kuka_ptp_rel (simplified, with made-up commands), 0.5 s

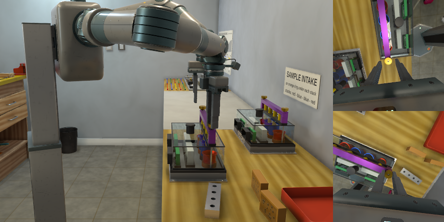R joints 72 87 -82 126 83 -83 -133, 405 -485 199, 0 0 -100, -15 -99 0, 27. L joints 108 -17 -118 78 116 -62 152, 521 -217 226, 0 0 -100, -93 38 0, 50. Torso joints 864. Base. Camera -164 -1388 483, 39 89 -22, 92 -40 0

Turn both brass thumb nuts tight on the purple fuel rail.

R: GRIP(0.3)
L: PTP_REL {A1 -1.58, A2 -0.40, A3 -0.86, A4 -0.46, A5 -1.18, A6 0.82, A7 0.36}
